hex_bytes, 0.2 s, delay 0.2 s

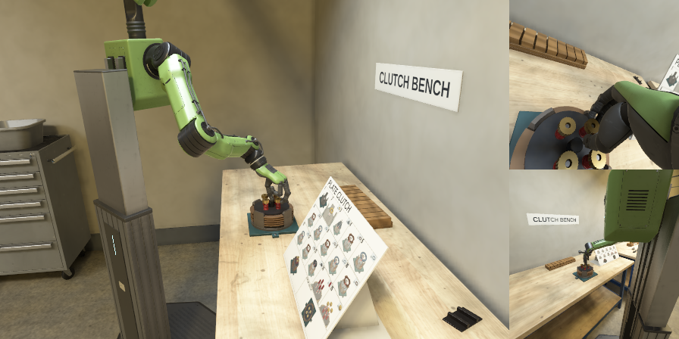R 59 535 1248, 2 100 0, 89 -2 -46, 26, tips 15 26 124, 24 67 125, 6 67 125, -10 40 66. Base. Camera 646, -2 32 95, 100 5 0

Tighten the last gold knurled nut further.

800800800800800800F6481A8BC7B57F67D77DE8007DB7DC8008007D8800800800
